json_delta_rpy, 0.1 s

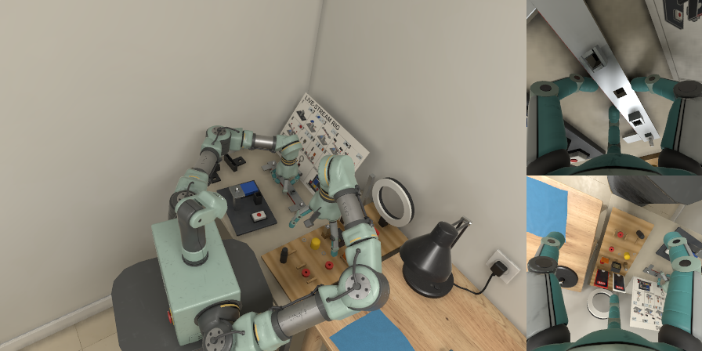R 382 -21 374, 0 0 -100, 0 100 0, 142, tips 0 -82 147, 71 41 147, -71 41 147. L 508 451 3, 0 0 -100, 100 9 0, 50, tips 0 34 135, 28 -17 135, -28 -17 135. Base. Camera -73 -597 1340, 28 62 -73, 93 -36 6

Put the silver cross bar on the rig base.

{"left": {"grip": 0.33, "thumb": {"thumb_x": 0.0, "thumb_y": -0.7, "thumb_z": 1.6}, "index": {"index_x": -2.3, "index_y": 1.3, "index_z": -0.2}, "middle": {"middle_x": 3.3, "middle_y": 2.2, "middle_z": -1.1}}}
